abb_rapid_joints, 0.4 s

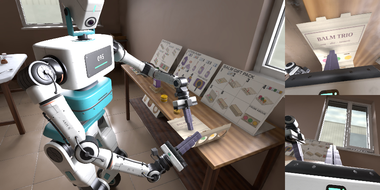R joints 28 3 -43 40 7 61 15, 598 19 108, 62 60 50, 68 -73 3, 1. L joints 39 42 -47 93 60 -63 168, 559 185 19, 37 -36 -86, 72 70 1, 0. Torso joints 341. Base. Camera 572 -641 628, -30 83 -46, 94 34 1
T_ROB_R: MoveAbsJ [27.9,3.3,-43.3,40.3,6.8,60.9,15.2], vmax, fine, tool0;
T_ROB_R: g_MoveTo 1.3;
T_ROB_L: MoveAbsJ [38.9,42.4,-47.1,93.1,60.5,-63.4,168.3], vmax, fine, tool0;
T_ROB_L: g_MoveTo 0.0;
Set_torso [341.2];
Set_base [0.0,0.0,0.0];

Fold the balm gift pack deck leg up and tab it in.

T_ROB_R: MoveAbsJ [32.8,7.7,-47.9,40.9,-5.2,61.7,-0.7], vmax, fine, tool0;
T_ROB_R: g_MoveTo 0.2;
T_ROB_L: MoveAbsJ [38.7,42.0,-47.7,92.3,60.7,-63.8,168.0], vmax, fine, tool0;
Set_base [0.2,0.0,0.0];
